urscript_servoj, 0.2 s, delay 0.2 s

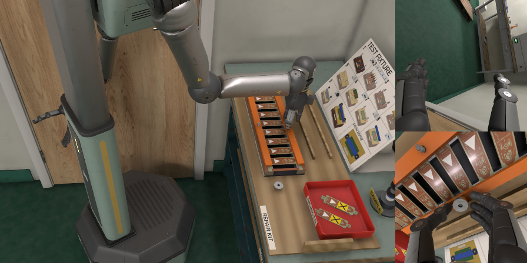R joints 13 1 23 82 -47 -96 -11, 509 -333 850, 0 -1 -100, 82 57 -1, 35, tips 0 -27 145, 23 25 147, 0 26 147, -23 25 146. L joints 5 -6 120 33 58 4 -150, -218 254 655, -87 -17 -47, -50 39 77, 126, tips 0 76 145, 23 -74 147, 0 -74 147, -23 -74 147. Torso joints 903. Base. Camera -353 -1021 1845, 39 58 -71, 85 -53 3
servoj([0.2275, 0.0203, 0.4032, 1.4262, -0.8272, -1.6751, -0.1842]) # right
rq_move(183) # right
set_thumb([0.000, -0.027, 0.145]) # right
set_index([0.023, 0.025, 0.147]) # right
set_middle([0.000, 0.026, 0.147]) # right
set_ring([-0.023, 0.025, 0.146]) # right
servoj([0.0933, -0.0985, 2.0965, 0.5711, 1.0192, 0.0698, -2.6195]) # left
rq_move(0) # left
set_thumb([0.000, 0.076, 0.145]) # left
set_index([0.023, -0.074, 0.147]) # left
set_middle([0.000, -0.074, 0.147]) # left
set_ring([-0.023, -0.074, 0.147]) # left
set_torso([0.903])
set_base([0.000, 0.000, 0.0000])

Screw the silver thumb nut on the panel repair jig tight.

servoj([0.3001, 0.0315, 0.4548, 1.3276, -1.2094, -1.6946, -0.7985]) # right
rq_move(184) # right
set_thumb([0.000, -0.028, 0.145]) # right
set_middle([0.000, 0.026, 0.146]) # right
servoj([0.0943, -0.1011, 2.0951, 0.5766, 1.0194, 0.0673, -2.6212]) # left
set_base([0.000, 0.000, 0.0004])
